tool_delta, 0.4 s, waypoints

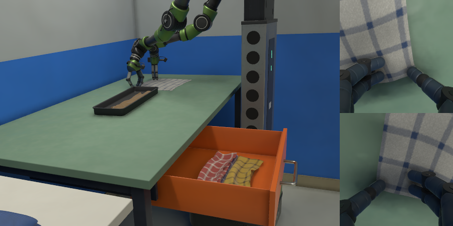R -115 387 2180, -1 100 0, -4 0 -100, 31, tips 0 -24 145, 12 25 146, -12 24 146. L -228 387 1944, 0 100 0, -69 0 -73, 31, tips 0 24 145, 12 -25 146, -12 -24 146. Base. Camera 1204, -1 28 96, 100 5 0

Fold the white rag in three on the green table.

R501500504500501500477t500507500i500495500m500495500 L501500503499500500477t500493500i500506500m500505500 B500500500
